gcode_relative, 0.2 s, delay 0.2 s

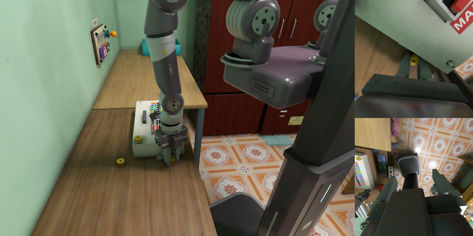R 387 -144 371, 0 0 -100, 0 -100 0, 94. L 109 391 15, 0 -1 -100, 8 -100 1, 23. Base. Camera -372 630 502, 75 -40 -52, -46 -89 2

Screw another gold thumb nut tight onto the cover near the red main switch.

T2 G91 G1 X0.2 Y0.0 Z4.5 A0.0 B0.0 C0.0 S0.8
